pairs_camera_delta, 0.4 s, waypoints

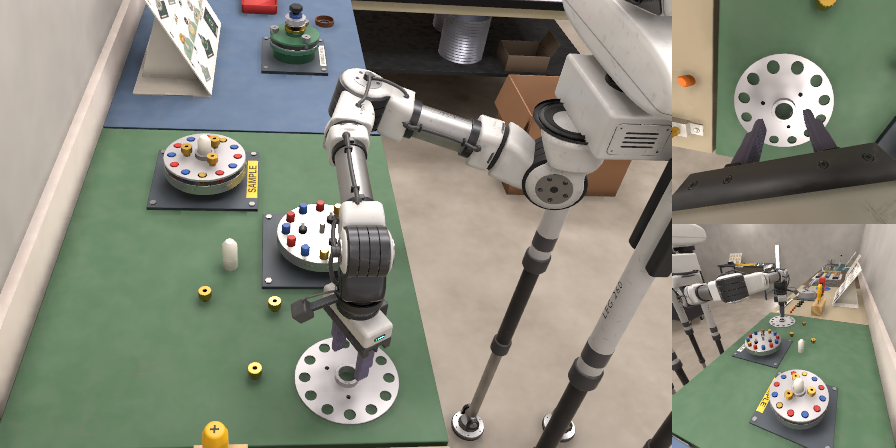R 22 204 1013, -8 75 65, -54 -58 61, 53. Base. Camera 1729, 8 -75 -65

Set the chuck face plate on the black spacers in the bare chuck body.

position x=-3 y=+29 z=+25 | base forward=+0 left=+0 turn_left=+0.0
